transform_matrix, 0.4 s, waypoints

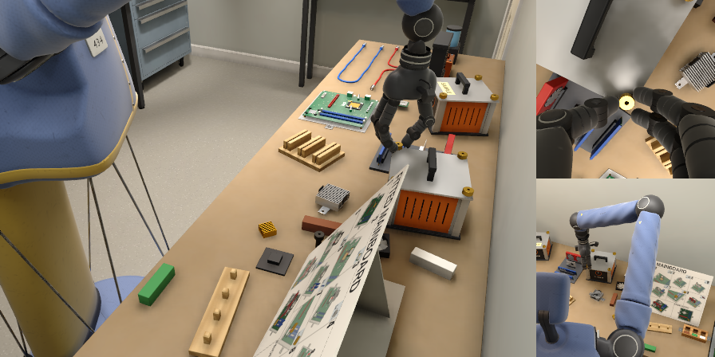R 799 -84 137, 0 0 -100, -99 -13 0, 15, tips 0 -19 175, 15 18 178, -15 18 177. Base. Camera 463 -979 662, 4 82 -57, 100 -4 1
matrix: 0.132 -0.991 -0.001 0.799 -0.991 -0.132 -0.003 -0.084 0.003 0.001 -1.000 0.137; gripper: 0.015; thumb: 0.000 -0.019 0.175; index: 0.015 0.018 0.178; middle: -0.015 0.018 0.177
base: 0.000 0.000 0.000

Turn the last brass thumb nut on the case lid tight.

matrix: 0.831 -0.556 0.005 0.798 -0.556 -0.831 0.003 -0.083 0.002 -0.005 -1.000 0.139; thumb: 0.000 -0.019 0.176; middle: -0.015 0.019 0.177
